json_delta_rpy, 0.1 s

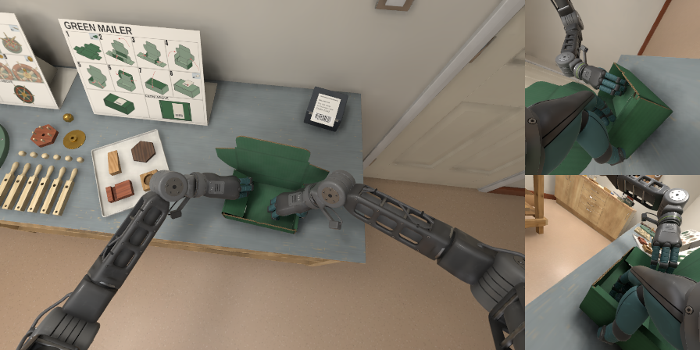R 385 -77 836, -6 -1 -100, 2 100 -1, 53, tips 16 7 124, 21 77 124, 4 75 123, -12 74 122. L 467 78 876, 44 -24 -86, 22 96 -15, 52, tips 15 -14 124, 21 -80 126, 4 -81 125, -13 -81 121. Base. Head 0 69. Camera 216 0 1617, 36 0 -93, 0 -100 0

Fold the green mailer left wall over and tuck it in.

{"right": {"grip": 0.53}, "left": {"position": {"x": 0.8, "y": 0.4, "z": -3.2}, "rotation": {"roll": 0.9, "pitch": -1.5, "yaw": 0.0}, "grip": 0.48, "thumb": {"thumb_x": 0.0, "thumb_y": -4.8, "thumb_z": 0.0}, "index": {"index_x": 0.0, "index_y": -1.0, "index_z": 0.0}, "middle": {"middle_x": 0.0, "middle_y": 4.0, "middle_z": 0.0}, "ring": {"ring_x": 0.0, "ring_y": 4.9, "ring_z": 0.0}}}
